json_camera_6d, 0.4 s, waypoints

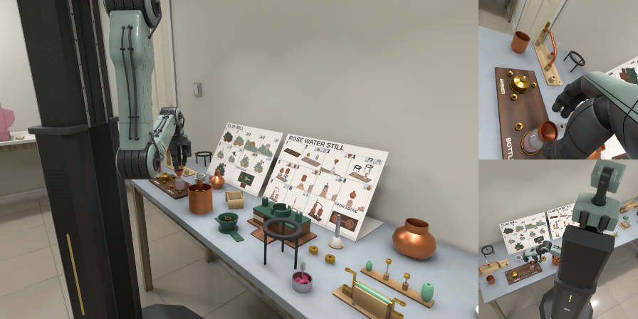R -269 23 1245, 1 96 28, 9 -28 96, 53, tips 19 20 149, 31 92 150, 8 92 150, -13 48 80. Base. Camera 486, -1 -96 -27
{"arm": {"position": [-0.269, 0.023, 1.245], "rotation": [-0.996, -0.019, 0.090, 0.092, -0.278, 0.956], "gripper": 0.053, "thumb": [0.019, 0.020, 0.149], "index": [0.031, 0.092, 0.150], "middle": [0.008, 0.092, 0.150], "ring": [-0.013, 0.048, 0.080]}, "base": [0.000, 0.000, 0.000]}

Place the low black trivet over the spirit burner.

{"arm": {"position": [-0.259, -0.036, 1.308], "rotation": [-0.997, -0.016, 0.077, 0.079, -0.278, 0.957], "gripper": 0.077, "thumb": [0.019, 0.007, 0.149], "index": [0.031, 0.106, 0.150], "middle": [0.008, 0.106, 0.150], "ring": [-0.013, 0.049, 0.079]}, "base": [0.000, 0.000, 0.000]}
